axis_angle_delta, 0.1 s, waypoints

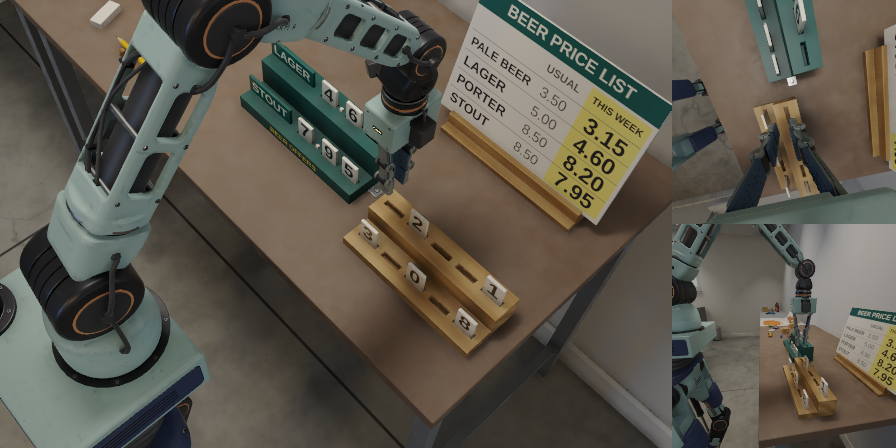R 506 -39 150, 0 0 -100, 100 0 0, 20. Base. Camera -56 -502 1145, 37 39 -84, 74 -67 1

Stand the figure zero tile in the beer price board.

position: -3.7 -8.7 -2.6; rotation: -1.00 -0.04 -0.04 0.3
base: 0.1 0.0 0.0
